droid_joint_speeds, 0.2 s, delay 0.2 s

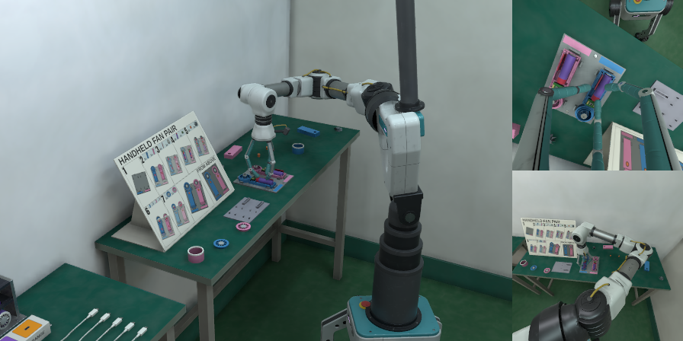R joints 75 68 -64 115 -96 98 166, 451 -279 44, -1 1 -100, 52 85 0, 32, tips 0 -22 199, 20 11 199, -19 11 199. Torso joints 242. Base. Camera 551 1823 1097, -3 -90 -44, -100 3 0

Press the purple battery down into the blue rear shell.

[-0.04, -0.01, -0.02, -0.01, -0.04, -0.04, -0.01, 0.82, 0.000, 0.000, 0.000, 0.000, 0.000, 0.000, 0.000, 0.000, 0.000, 0.000, 0.000, 0.000, 0.00]
